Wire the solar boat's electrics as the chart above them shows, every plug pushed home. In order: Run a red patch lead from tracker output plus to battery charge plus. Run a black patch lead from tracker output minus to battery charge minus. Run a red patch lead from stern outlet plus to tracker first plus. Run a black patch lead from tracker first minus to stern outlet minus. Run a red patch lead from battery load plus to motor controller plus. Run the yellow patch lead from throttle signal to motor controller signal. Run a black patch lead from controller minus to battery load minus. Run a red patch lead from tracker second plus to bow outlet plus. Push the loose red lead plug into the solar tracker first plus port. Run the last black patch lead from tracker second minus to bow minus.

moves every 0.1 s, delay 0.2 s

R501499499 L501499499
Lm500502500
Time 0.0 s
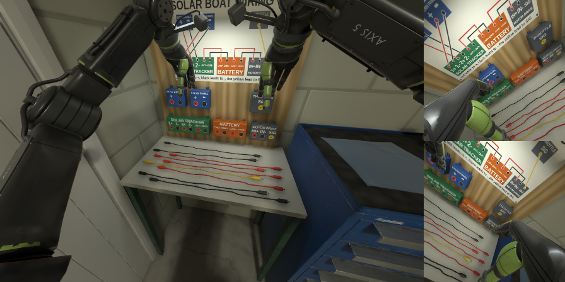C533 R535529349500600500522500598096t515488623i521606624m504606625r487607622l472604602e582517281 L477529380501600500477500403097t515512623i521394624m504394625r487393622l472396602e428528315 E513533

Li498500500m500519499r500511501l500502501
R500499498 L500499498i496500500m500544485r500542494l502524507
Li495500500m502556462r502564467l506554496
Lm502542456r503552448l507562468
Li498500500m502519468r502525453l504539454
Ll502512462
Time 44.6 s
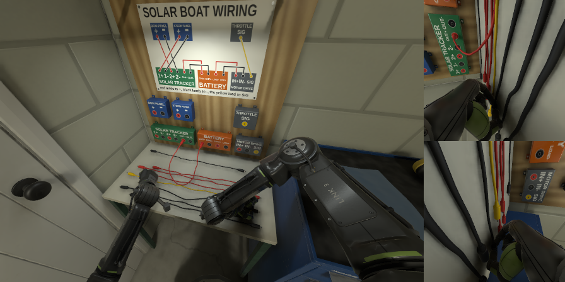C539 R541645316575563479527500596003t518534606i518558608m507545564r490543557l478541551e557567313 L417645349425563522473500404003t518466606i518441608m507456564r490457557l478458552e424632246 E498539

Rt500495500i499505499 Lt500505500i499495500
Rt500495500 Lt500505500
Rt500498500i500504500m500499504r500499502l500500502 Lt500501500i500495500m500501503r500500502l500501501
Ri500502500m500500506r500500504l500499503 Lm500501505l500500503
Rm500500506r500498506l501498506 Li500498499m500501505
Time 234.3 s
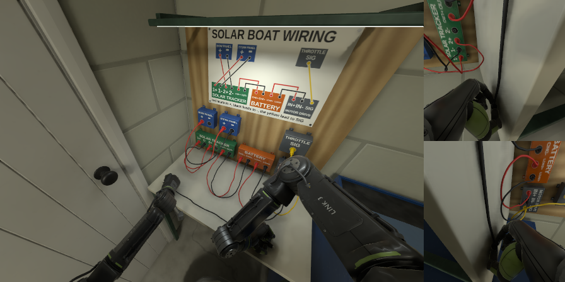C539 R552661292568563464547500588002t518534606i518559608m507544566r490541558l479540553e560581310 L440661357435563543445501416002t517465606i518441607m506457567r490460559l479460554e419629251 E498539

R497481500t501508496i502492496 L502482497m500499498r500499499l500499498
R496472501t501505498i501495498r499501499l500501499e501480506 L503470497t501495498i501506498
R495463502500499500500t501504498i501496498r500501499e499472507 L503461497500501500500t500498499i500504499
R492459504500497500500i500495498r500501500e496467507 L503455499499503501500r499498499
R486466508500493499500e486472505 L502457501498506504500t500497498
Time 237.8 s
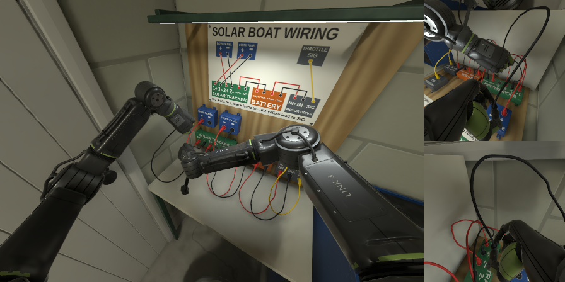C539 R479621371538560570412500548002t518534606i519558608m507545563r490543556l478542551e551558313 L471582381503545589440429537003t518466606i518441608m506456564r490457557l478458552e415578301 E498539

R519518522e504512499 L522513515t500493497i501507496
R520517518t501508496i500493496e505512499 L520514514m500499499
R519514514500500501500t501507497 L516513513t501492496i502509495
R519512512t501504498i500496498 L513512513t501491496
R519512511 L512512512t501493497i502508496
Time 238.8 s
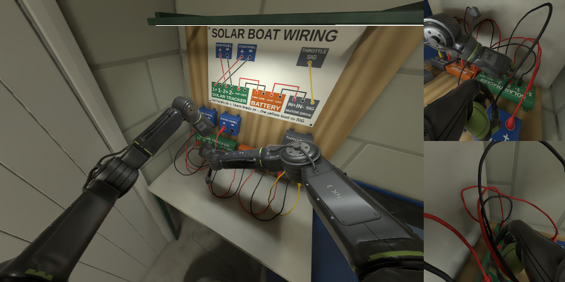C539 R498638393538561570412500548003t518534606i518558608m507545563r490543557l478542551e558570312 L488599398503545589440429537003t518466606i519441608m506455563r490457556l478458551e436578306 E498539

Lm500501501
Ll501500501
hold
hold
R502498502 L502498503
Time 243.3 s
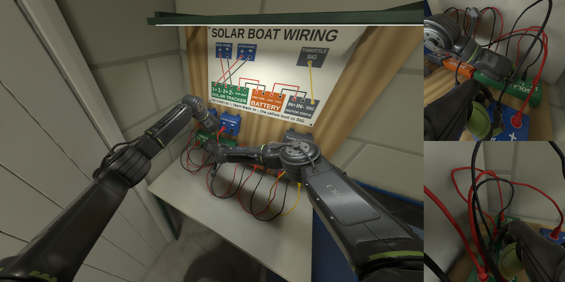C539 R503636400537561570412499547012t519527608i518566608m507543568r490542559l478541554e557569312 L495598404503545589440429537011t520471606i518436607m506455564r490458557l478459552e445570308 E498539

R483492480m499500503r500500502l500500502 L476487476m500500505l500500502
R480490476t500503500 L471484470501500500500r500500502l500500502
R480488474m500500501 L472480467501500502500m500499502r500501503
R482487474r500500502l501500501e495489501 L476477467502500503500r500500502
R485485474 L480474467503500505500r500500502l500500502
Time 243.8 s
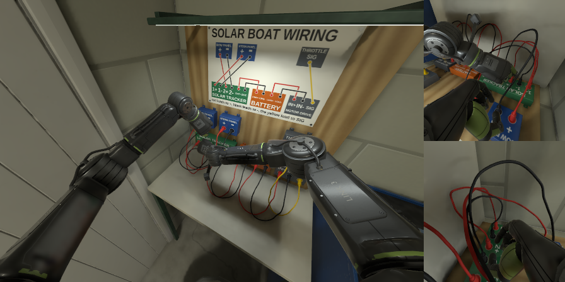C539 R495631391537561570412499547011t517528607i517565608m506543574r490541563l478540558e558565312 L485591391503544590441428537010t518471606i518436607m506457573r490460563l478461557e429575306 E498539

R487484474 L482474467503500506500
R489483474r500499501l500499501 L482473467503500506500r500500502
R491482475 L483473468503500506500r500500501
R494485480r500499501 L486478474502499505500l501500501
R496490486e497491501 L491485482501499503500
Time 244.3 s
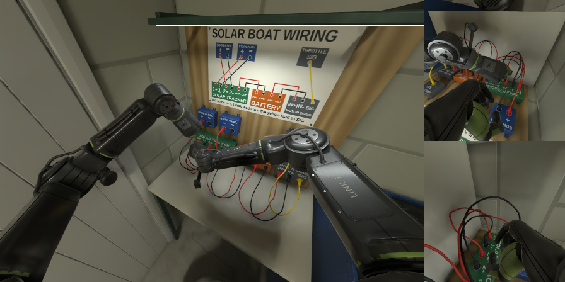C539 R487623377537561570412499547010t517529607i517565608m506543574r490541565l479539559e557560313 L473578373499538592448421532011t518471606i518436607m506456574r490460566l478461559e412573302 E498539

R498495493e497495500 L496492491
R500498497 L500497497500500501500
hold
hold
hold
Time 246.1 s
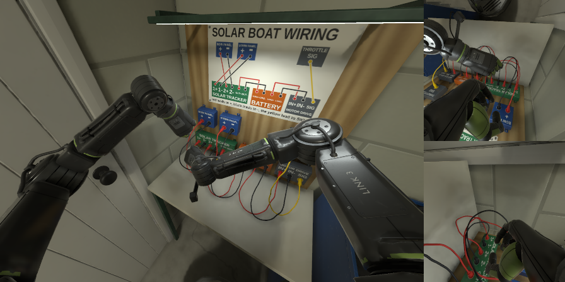C539 R487615358536561571412499547010t517529607i517565608m506543574r490540566l479539560e560553313 L470572367497537593452418531011t518471606i518436607m506456574r490460566l479461560e408569300 E498539

R529492456499496500500e527494494
R533493456499495499500e530495492
R533490457499495500500e532492491 L501496499
R532491458499495500500e531493490
R526494467499496499500e524496491 L500500499
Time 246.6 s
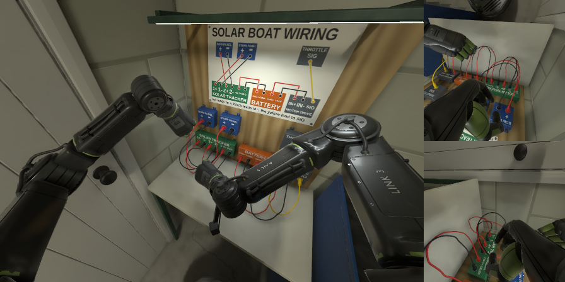C539 R501611334530562573408499539010t517529607i517565608m506543574r490540566l479539560e574549311 L470572367497537593452418531011t518471606i518436607m506456574r490460566l479461560e408569300 E498539

R517496478499497499500e517498493
R508497489e507499496
R502499496e501500499
Re499500500
hold
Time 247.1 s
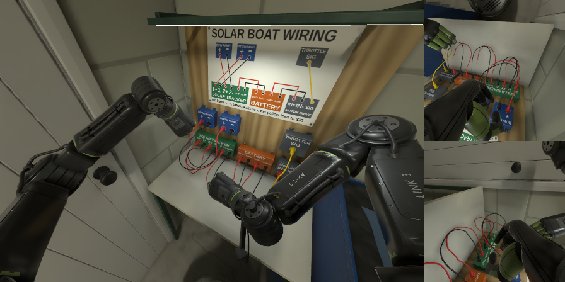C539 R510609321526563573406500534010t517529607i517565608m506543574r490540566l479539560e585547307 L470573367497537593452418531011t518471606i518436607m506456574r490460566l479461560e407569300 E498539

hold
hold
hold
hold
hold
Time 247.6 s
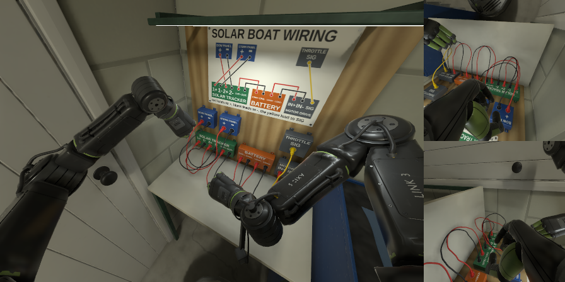C539 R510609321526563573406500534010t517529607i517565608m506543574r490540566l479539560e584547307 L470573367497537593452418531011t518471606i518436607m506456574r490460566l479461560e407569300 E498539

hold
hold
hold
hold
hold
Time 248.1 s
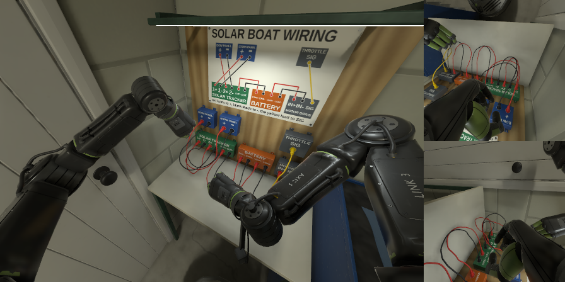C539 R510609321526563573406500534010t517529607i517565608m506543574r490540566l479539560e584547307 L470573367497537593452418531011t518471606i518436607m506456574r490460566l479461560e407569300 E498539

done
